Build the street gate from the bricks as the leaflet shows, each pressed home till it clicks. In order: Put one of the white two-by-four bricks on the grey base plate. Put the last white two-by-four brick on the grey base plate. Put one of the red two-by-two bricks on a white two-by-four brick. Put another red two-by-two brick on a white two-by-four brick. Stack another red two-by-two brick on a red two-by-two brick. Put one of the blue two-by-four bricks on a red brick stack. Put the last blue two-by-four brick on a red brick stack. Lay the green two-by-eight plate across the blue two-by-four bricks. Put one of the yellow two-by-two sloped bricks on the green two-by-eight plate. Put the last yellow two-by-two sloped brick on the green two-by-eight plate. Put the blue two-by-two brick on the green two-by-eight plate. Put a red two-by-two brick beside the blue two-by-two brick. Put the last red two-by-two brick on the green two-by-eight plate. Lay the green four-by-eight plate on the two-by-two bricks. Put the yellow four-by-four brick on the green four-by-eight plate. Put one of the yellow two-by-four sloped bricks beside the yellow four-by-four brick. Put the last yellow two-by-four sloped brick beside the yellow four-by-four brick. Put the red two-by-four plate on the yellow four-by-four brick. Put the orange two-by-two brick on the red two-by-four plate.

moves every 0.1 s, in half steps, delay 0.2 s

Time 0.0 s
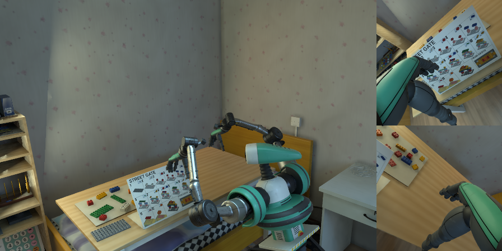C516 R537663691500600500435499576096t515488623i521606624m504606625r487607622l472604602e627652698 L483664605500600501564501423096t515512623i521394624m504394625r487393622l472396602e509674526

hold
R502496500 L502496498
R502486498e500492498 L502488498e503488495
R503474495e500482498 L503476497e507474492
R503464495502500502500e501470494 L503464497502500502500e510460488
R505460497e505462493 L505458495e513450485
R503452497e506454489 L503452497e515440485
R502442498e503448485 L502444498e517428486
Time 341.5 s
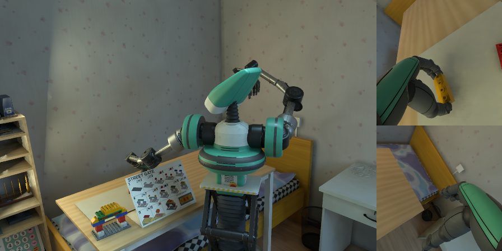C516 R597591730500600500532500595096t515488623i521606624m504606625r487607622l472604602e637581647 L416728727500600501436500423058t515489625i524416625m506416625r490458557l478459551e440658644

L472424426500472500500t501477497l500499500
L467422414499470502500
L465424410497468500500r500499500
L465430407498468499500
L464438404498468499500t502475496e527510406
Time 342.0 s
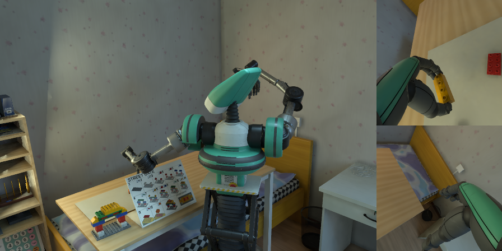C516 R597591730500600500532500595096t515488623i521606624m504606625r487607622l472604602e637581647 L411709708500600500456500410058t515490625i524416625m506416625r490457556l478458551e437654617

L462446400498470499500e543528419
L463454396498470499500e548532428
L460460393498470499500e550530438
L461468392497470500500e551526443
L461478389498470499500
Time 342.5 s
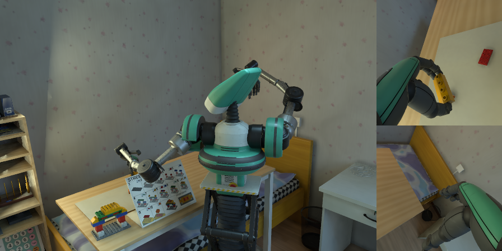C516 R597591730500600500532500595096t515488623i521606624m504606625r487607622l472604602e637582647 L403697686500600501479501402058t515489624i524416625m506416625r490457556l478458551e447659597

L461488389498470499500
L460496388498468499500e550518461
L461500389498470499500e549522471
L461506389498470499500
L461508389498470499500
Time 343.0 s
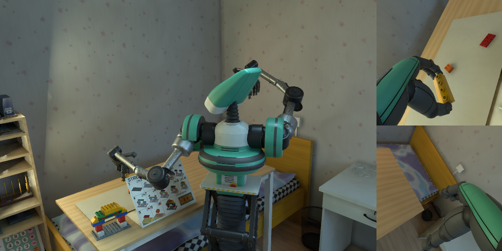C516 R597591730500600500532500595096t515488623i521606624m504606625r487607622l472604602e637581647 L395693658500600501505501400058t515489624i524416625m506416625r490457556l478458551e460663587

L460510390498470499500e534506476
L460510388498470499500e532514490
L460512390498470499500
L461512389497470500500
L460514390499470502500e515502491
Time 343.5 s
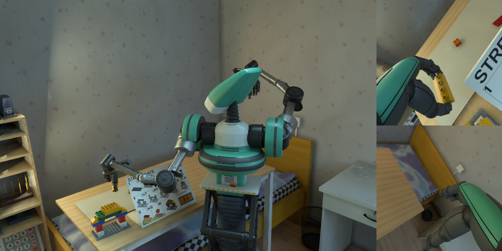C516 R597591730500600500532500595096t515488623i521606624m504606625r487607622l472604602e637581647 L386695629500600501531500405058t515489624i524416625m506416625r490457556l478458551e468665581

L461516392499470502500e509510502
L464518399500472500500e503504503
L468518410498474499500
L474514427497480500500
L479510447499486502500
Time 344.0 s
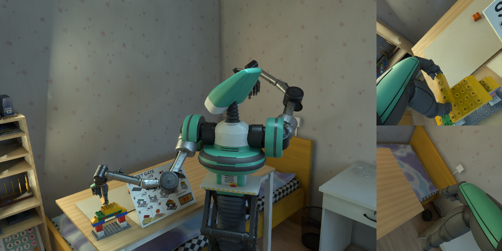C516 R597591730500600500532500595096t515488623i521606624m504606625r487607622l472604602e637581647 L377699601501600500555500416058t515489624i524416625m506416625r490457556l478458551e470665580

L490506471499492502500
hold
L500500500
hold
hold
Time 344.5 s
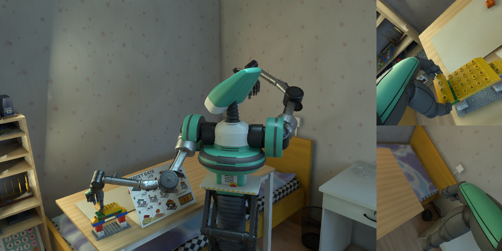C516 R597591730500600500532500595096t515488623i521606624m504606625r487607622l472604602e638581647 L375700595500600500559500419058t515489624i524416625m506416625r490457556l478458551e470663579

L496512502
L493526502502500501500
L495534503
L499530502502500501500
L500518500502500501500
hold
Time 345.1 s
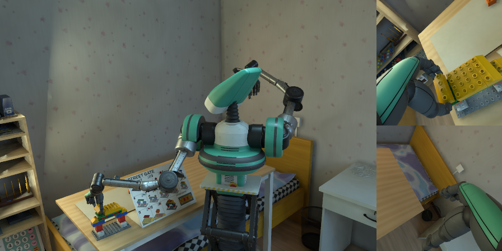C516 R597591730500600500532500595096t515488623i521606624m504606625r487607622l472604602e638581647 L374706596499600501559501419058t515489624i524416625m506416625r490457556l478458551e469665581

L500498500
hold
hold
L500502500
L503506500
L503508500
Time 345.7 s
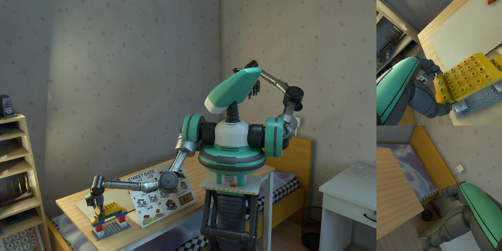C516 R597591730500600500532500595096t515488623i521606624m504606625r487607622l472604602e638581647 L374706595499600501559502419058t515489624i524416625m506416625r490457556l478458551e469665581

L502506501
L502504501
hold
L503502503
L503502503
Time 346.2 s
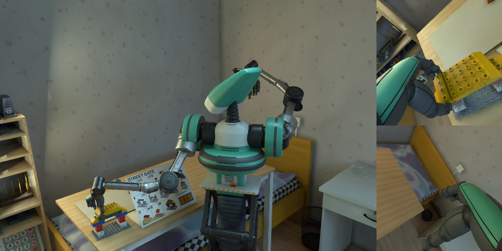C516 R597591730500600500532500595096t515488623i521606624m504606625r487607622l472604602e638581647 L374708596499600501559502419058t515489624i524416625m506416625r490457556l478458551e470666581

L502506501
L500510500
hold
hold
hold
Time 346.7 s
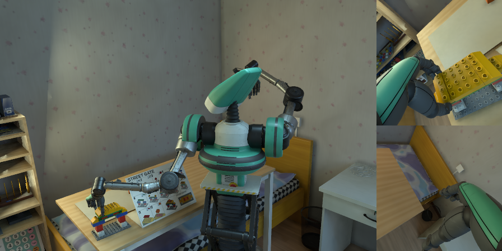C516 R597591730500600500532500595096t515488623i521606624m504606625r487607622l472604602e638581647 L375708596498600501559502419058t515489624i524417625m506416625r490457556l478458551e470666581

L498504499t500481498i499509500m500510499
L498498499t500494500i500503500m500503500
Lt500501500i500499500m500499500
Lt500501500i500499500m500499500
Lt500501500i500498500m500498500
Lt500502500i500498500m500498500
Lt500506500i500495500m500495500r500501501l500501501
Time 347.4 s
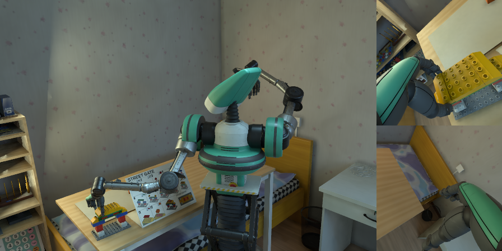C516 R597591730500600500532500595096t515488623i521606624m504606625r487607622l472604602e638581647 L375708596499600501559501419064t515492625i524414626m506414625r490457556l478458551e470666581

Lt500504500i500496500r500500503l500500503
Li500498500m500498500r500502506l500501504
L500490500r500501503l501502506
L501474498r500503504
L501462498r500502504l500500502
L501458498l500500502
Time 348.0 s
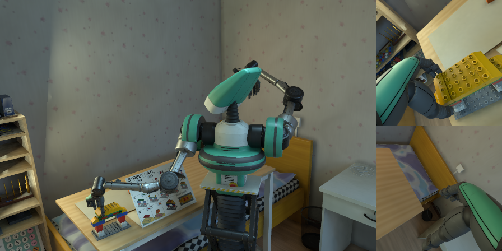C516 R597591730500600500532500595096t515488623i521606624m504606625r487607622l472604602e638581647 L374706596499600501559501419071t515496625i524410626m506410625r490459561l478460557e470665581

L503468493
L508484481498500499500r500499501
L514498467t500499500r500499501
L516502461
L516502464
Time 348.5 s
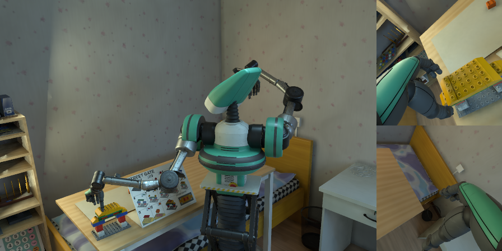C516 R597591730500600500532500595096t515488623i521606624m504606625r487607622l472604602e638581647 L376700593499600500559501419071t515496625i524410626m506410625r490460565l478460559e471663578

L513502472500498497500
L508506481
L503514493
L501522498
L500528500
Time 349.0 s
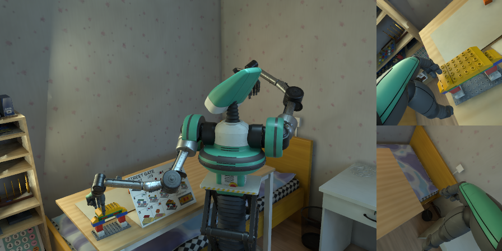C516 R597591730500600500532500595096t515488623i521606624m504606625r487607622l472604602e638581647 L379701586500600500560500420071t515496625i524410626m506410625r490460566l478460559e473663577

L500528497
L501528498
L500532497
L498534496497500497500
L497532497
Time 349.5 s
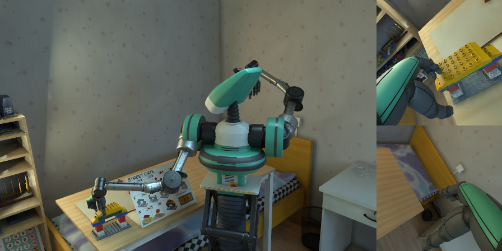C516 R598591730500600500532500595096t515488623i521606624m504606625r487607622l472604602e638581647 L379705586499600502560502420071t515496625i524410625m506410625r490460566l478460559e473664577

L498532496i499500500
hold
Li498501501
Li498502501
hold
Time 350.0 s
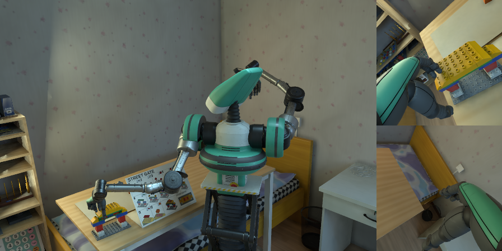C516 R598591730500600500532500595096t515488623i521606624m504606625r487607622l472604602e638581647 L379705585497600504559505420071t515496625i525409625m506410625r490460566l478460559e473664578

Li498503501
L497524500
L496492505i497503502
L497462510
L494458511i498503501e495490493
L499474504i501500499e496496499
Li502499499
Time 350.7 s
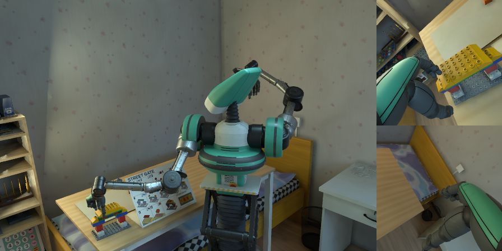C516 R596591730500600500532500595096t515488623i521606624m504606625r487607622l472604602e637581647 L378700587500600501560501420070t515496625i522412627m506410625r490460566l478460559e473662576

hold
hold
Lt500501500i500499500m500501500
Lt500504500i498495500m499513497
Lt500510500i495489500m499534481
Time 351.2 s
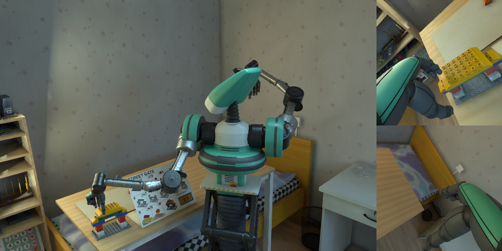C516 R597591730500600500532500595096t515488623i521606624m504606625r487607622l472604602e638581647 L379699587500600500560500420070t515496625i523411626m506411625r490460566l478460559e473663577

Lt500514499i494486499m500540463
Lt500512498i494490498m501530459
Li496495498m501513472
hold
Lm500501494
